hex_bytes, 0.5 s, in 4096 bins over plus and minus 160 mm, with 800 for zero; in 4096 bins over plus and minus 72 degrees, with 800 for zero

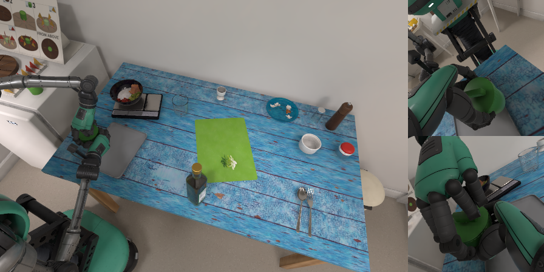R -463 832 538, -68 40 61, 66 -2 75, 63, tips 14 5 124, 21 81 125, 4 83 125, -13 84 121, -28 88 110. L -459 791 530, -5 100 6, 39 -4 92, 80, tips 15 -2 125, 24 -93 126, 8 -100 125, -10 -40 64, -21 -39 57. Base. Camera 923, 3 84 55, 100 -3 0

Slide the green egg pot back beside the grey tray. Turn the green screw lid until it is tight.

8008008008008008007FA8008008008008008008008008008008008008008008008037FC80380880484F5CE80C79E7E17FF85B7F080381A8018018027D67FF7F97E1800800800
